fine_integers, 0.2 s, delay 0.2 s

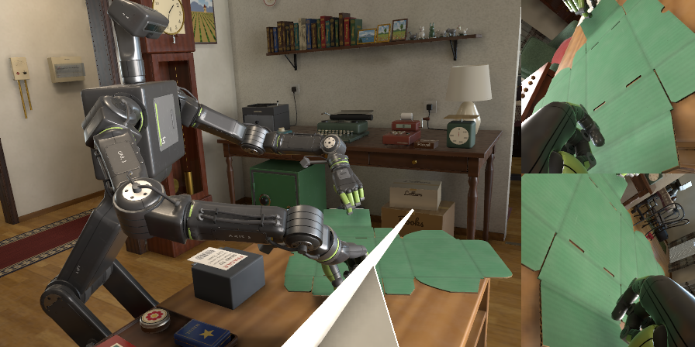R 572 -386 31, 31 -3 -95, 35 93 9, 25, tips 16 19 106, 16 75 107, 6 43 74, -10 40 66, -21 39 60. L 601 76 29, 17 -6 -98, -13 99 -8, 26, tips 17 -18 106, 16 -75 107, 6 -44 74, -10 -40 66, -22 -39 59. Base. Camera 519 -1173 490, -13 96 -25, 99 12 -7
57250,-38566,3099,5234,27805,441,2530,1641,1887,10590,1631,7490,10724,633,4345,7427,-989,4001,6582,-2127,3890,5969,60076,7594,2889,-2113,29707,-1100,2616,1655,-1825,10607,1637,-7525,10743,611,-4356,7417,-1019,-4034,6634,-2154,-3918,5934,0,0,0

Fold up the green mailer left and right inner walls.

57511,-34797,5241,5231,27872,536,1932,2084,2377,10162,1651,7445,10705,653,4350,7468,-993,4004,6576,-2068,3880,5914,59714,4186,4999,-2097,29749,-1083,2105,1931,-2350,10394,1594,-7492,10735,611,-4353,7353,-1027,-4048,6549,-2127,-3917,5946,-3,3,3
